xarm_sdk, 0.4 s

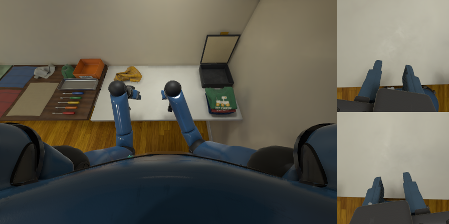R 511 -6 193, 43 8 -90, 18 -98 -1, 34. L 510 206 194, 43 -8 -90, -17 -99 0, 37. Base. Head 0 63. Camera 89 -8 796, 46 1 -89, 0 -100 -1
right.set_servo_cartesian([511.1, -5.6, 193.1, -179.6, -26.3, 10.2])
right.set_gripper_position(311)
left.set_servo_cartesian([509.9, 205.6, 193.8, -180.0, -25.9, -9.9])
left.set_gripper_position(332)
base.move(0.0, 0.0, 0.0)
head.move(0.1, 62.9)

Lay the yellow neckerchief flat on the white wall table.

right.set_servo_cartesian([514.0, -0.5, 191.4, -180.0, -26.0, 10.3])
left.set_servo_cartesian([513.1, 210.6, 191.3, -180.4, -25.8, -9.7])
base.move(51.0, 48.5, 0.0)
